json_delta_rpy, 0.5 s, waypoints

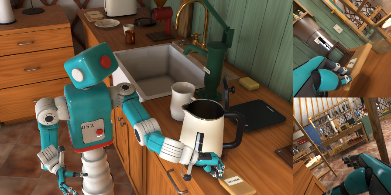R 351 -98 25, 52 83 -18, 84 -54 -4, 63, tips 10 -8 81, 14 69 82, 3 70 83, -8 70 80, -19 69 68. L 526 279 93, 29 43 -85, -26 -82 -50, 0, tips 9 -25 83, 14 -34 83, 3 -35 83, -9 -29 81, -18 -30 72. Camera 948 -125 721, -77 32 -55, 38 93 0

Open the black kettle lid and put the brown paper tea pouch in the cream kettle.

{"right": {"position": {"x": 0.2, "y": 0.0, "z": 0.3}, "rotation": {"roll": -0.4, "pitch": 0.2, "yaw": 0.0}}, "left": {"position": {"x": -0.8, "y": -14.7, "z": 16.4}, "rotation": {"roll": 0.3, "pitch": -0.1, "yaw": 0.0}, "thumb": {"thumb_x": 2.9, "thumb_y": -22.4, "thumb_z": -9.3}, "index": {"index_x": -1.5, "index_y": 11.7, "index_z": -5.2}, "middle": {"middle_x": 0.0, "middle_y": 7.8, "middle_z": -2.9}, "ring": {"ring_x": 0.7, "ring_y": 1.3, "ring_z": -0.1}, "little": {"little_x": 0.1, "little_y": 0.0, "little_z": 0.0}}}
